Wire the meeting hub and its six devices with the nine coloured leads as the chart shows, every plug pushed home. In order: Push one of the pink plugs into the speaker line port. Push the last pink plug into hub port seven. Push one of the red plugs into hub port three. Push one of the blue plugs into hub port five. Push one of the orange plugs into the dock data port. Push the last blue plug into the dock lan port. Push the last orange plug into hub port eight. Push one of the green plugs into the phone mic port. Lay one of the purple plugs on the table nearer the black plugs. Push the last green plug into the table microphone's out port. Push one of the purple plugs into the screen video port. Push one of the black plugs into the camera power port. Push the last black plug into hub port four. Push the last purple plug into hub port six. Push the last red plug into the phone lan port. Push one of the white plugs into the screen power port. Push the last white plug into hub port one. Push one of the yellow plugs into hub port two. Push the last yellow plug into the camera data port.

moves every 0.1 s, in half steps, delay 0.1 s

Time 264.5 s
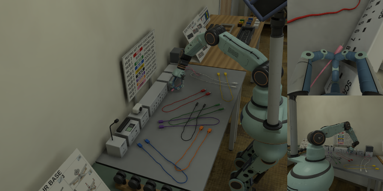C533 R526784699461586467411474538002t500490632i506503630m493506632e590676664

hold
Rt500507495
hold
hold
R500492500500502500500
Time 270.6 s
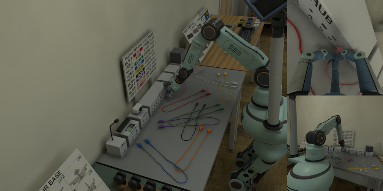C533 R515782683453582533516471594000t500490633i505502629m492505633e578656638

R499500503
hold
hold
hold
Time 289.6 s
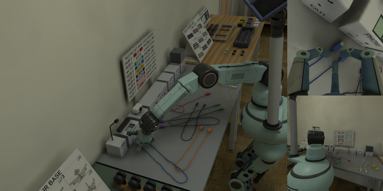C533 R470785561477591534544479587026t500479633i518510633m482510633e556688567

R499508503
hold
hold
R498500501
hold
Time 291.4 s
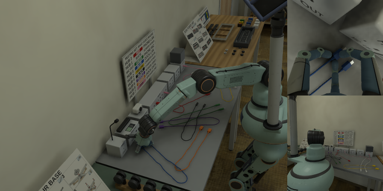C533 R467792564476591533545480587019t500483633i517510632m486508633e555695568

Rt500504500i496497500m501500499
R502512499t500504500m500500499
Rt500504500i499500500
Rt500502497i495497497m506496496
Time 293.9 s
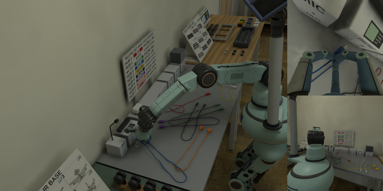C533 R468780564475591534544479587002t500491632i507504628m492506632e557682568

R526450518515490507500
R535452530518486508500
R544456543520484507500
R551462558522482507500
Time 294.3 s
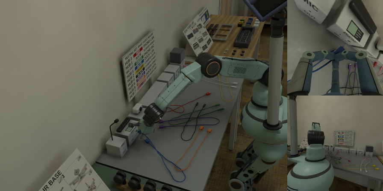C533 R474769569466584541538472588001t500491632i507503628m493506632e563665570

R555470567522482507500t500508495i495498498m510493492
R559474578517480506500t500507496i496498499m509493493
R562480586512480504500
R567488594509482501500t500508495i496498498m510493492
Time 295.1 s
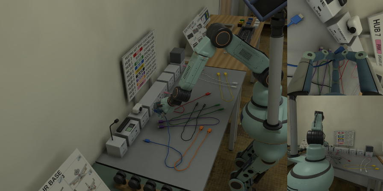C533 R500761606449575542516460590001t500492633i506504629m493506633e578640591

R556514609492496495500
R552520611492500495500m510492492
R548524610491500493500
R543530608488500492500
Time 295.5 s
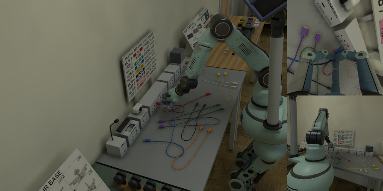C533 R512765630450579536512465593001t500492633i506504629m493506633e582638606

R536538608488502492500i495497497
R525544600491500493500
R512546589493498492500
R499544571493496494500
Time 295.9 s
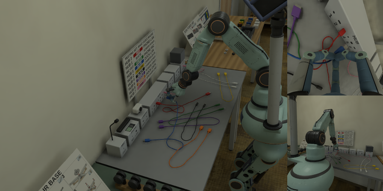C533 R519773652455584530510472595001t500492633i506504629m493506633e581643622

R488540554496496495500t500509494m511492491
R482534537t500508494m510492491
R479524523
R483514511
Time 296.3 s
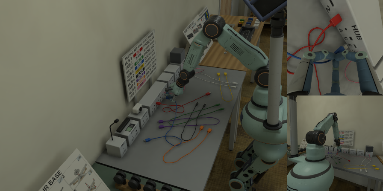C533 R516781663457587527507474596001t500492633i506504629m493506633e577650628

R491504504
R498500501501498502500
R500500500
hold
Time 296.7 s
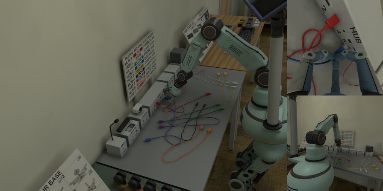C533 R514783664457586527507474596001t500492633i506504629m493506633e577651629

hold
hold
R494500500497498499500
R488500502
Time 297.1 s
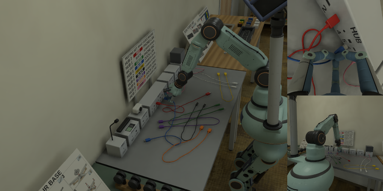C533 R514783664457586526506474596001t500492633i506504629m493506633e577652629

R487500505497498499500
R487498505496498500500
R489498504
R493500505
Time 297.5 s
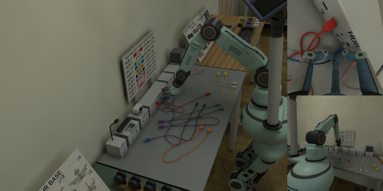C533 R511782665457587523505477597001t500492633i506504629m493506633e576653630

R491500504
R489500504
R493500503
Rt500509494i494497497m511492491
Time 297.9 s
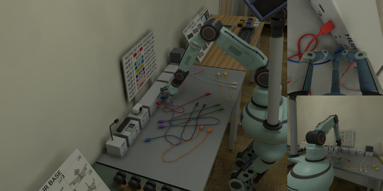C533 R510783665457587523505477597001t500492633i506504629m493506633e576653630

Rt500510493i493496495m512491489
Rt500511492i492495494m514490488
Ri491495494
R495500504
R491500505m515490487
R489500506
R489500506
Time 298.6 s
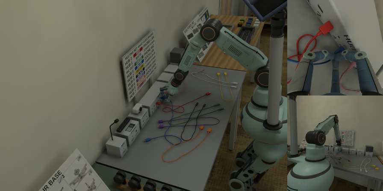C533 R509782666457587523505477597000t500492633i506503629m493506634e576654630

R488500507
R486500507500500500500
R484500508
R484502508
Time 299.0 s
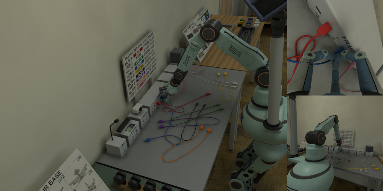C533 R508782667457587523505477597000t500492633i505503629m492506634e575655630

R484500508
R480500510t500512491
R496502501500500500500
hold
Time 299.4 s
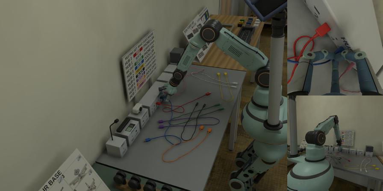C533 R507782667458588523505477597000t500491633i505503629m492505634e575655630

hold
hold
hold
hold
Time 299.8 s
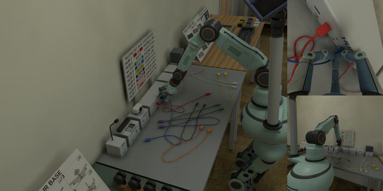C533 R508783667457588523505477597000t500492633i505503629m492506634e575655630

R496500501
R498500501
R500500500
hold
Rt500510493i493496495m513491489
Rt500509494i495497497m511492491
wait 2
Rt500505495i498499498m507494493
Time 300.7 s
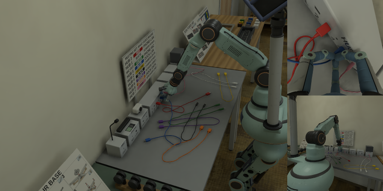C533 R508782667457588523505477597000t500492634i506503630m493506634e575654630

Rt500498497i504502501m500499496
Rt500493499i508504503m494502498
Rt500493500i508505504m493502499
R500500500t500494501i508505505
Rt500498500i508505504
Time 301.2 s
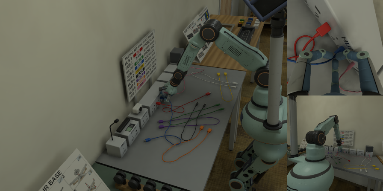C533 R508782666457588523505477597013t500484633i510506630m487508632e575654630

Ri508505504m499500500
R498500501t500496500i512507504m496502500
R502492499i513508504
R505484496i513507503
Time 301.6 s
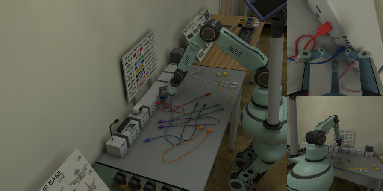C533 R509782666457587523505477597021t500481633i515509632m483509632e576654630

R515476488i511506503
R523472476
R538472458494508500500i500500501
R545476443488520502500i494497498
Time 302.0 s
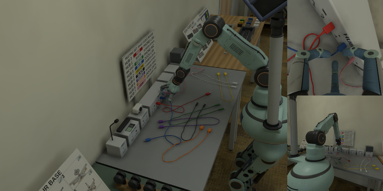C533 R514776661457588522507479597030t500480633i525514635m482510632e580647627

R551482430484530504500i493496498
R552490421482538504500
R551496413484542504500
R552498410486542503500
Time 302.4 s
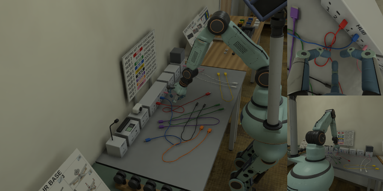C533 R525774644460589523534491594025t500480633i518511633m482510632e583639618

R550502411490540502500
R550504411493542498500
R547506410495542498500
R544508413499540496500
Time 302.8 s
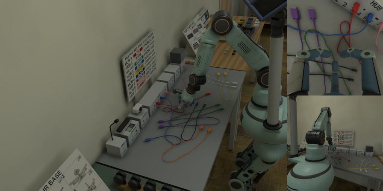C533 R535774625467590529560496580025t500480633i518511633m482510632e584636605

R545510415500540494500
R544512417502540493500
R539514421502542493500
R534516425501544491500
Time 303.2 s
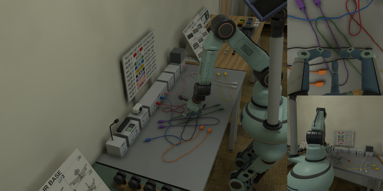C533 R545777607481591538581493558025t500480633i518511633m482510632e581637591

R533518430500548489500
R528520438500550489500
R523520453498550490500
R519520465496546491500
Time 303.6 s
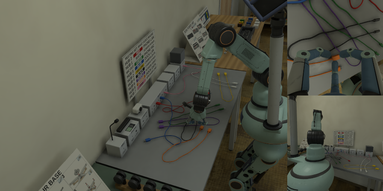C533 R552781593502591541596487525025t500480633i518511633m482510632e577642581

R514518475497540493500
R509518484497532493500
R506520493497524493500
R504520500498518494500
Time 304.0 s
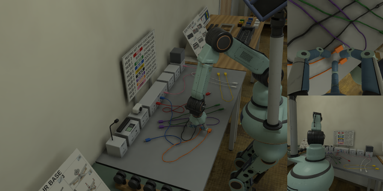C533 R555785589517592537598482502025t500480633i518511633m482510632e573647579

R503514503499510496500
R501508502
hold
hold
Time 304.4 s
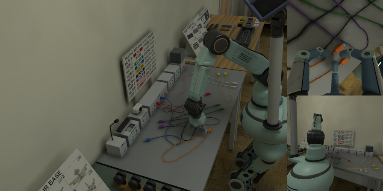C533 R555787590520591535598480497025t500480633i518511633m482510632e572649580

hold
R503504503
R505508507
R505512509502498499500
R506516511
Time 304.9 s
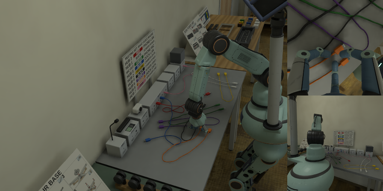C533 R556789591520591536598480498025t500480633i518511633m482510632e571650580

R505518509500498500500
R503516507
R502514506500498500500
R501514502t500504500i496497500m504498500
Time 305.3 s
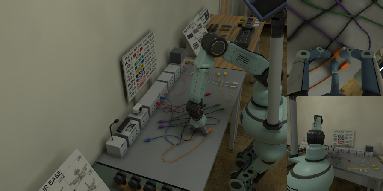C533 R557792593519591536598480499025t500480633i518511633m482510632e569652581

R500510500
R500506500i496497500m504498500
R499508498t500504500i495497500m504498500
R499508498m502499500
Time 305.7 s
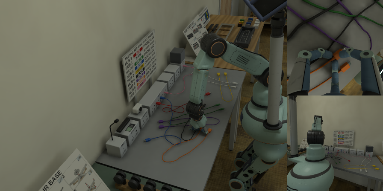C533 R557793593519591537598480499019t500484632i517510633m486508633e568653580

Rt500504500m500501500
Rt500504500
R498510501t500504501
Rt500500499i497499498m502498498
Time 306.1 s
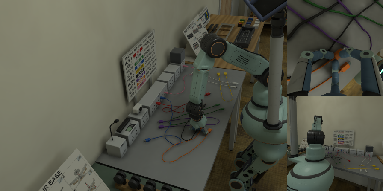C533 R557793593519591537598480499016t500488633i517510633m486509633e568653580

Rt500504496i491495495m508495495
R500506500t500508494i486492492m513492491
R500498500t500509494i486492492m514491490
R500490500i491495495
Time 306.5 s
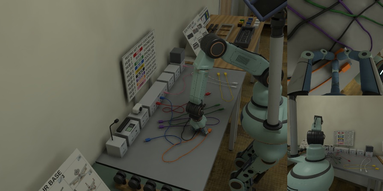C533 R557793592519591537598480499003t500491630i507504626m491506630e568653580

R500484500t500506497i497498500m508494495
R500480500t500504498i499499501m506495496
R500478500t500505498m507495496
R500478500t500506497i498498500m507494495
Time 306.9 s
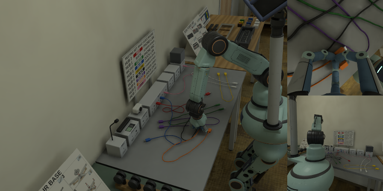C533 R557789592519591536598480499002t500491631i506504627m492506631e571650581

R500480500
R500484500
R500490500t500507496i497498499m508494494
R500496500
